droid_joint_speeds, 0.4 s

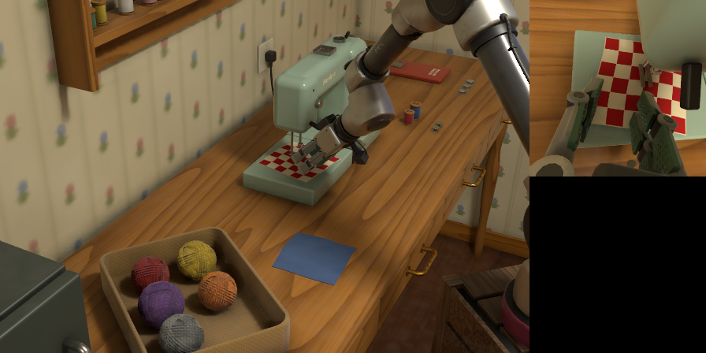R joints 79 42 97 94 12 -107, 450 -759 851, 33 -59 -73, -88 -48 -1, 45. Camera 995 695 1678, -25 -83 -49, -96 29 0

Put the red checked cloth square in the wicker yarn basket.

[0.00, 0.05, -0.05, 0.07, 0.01, -0.10, 0.60]
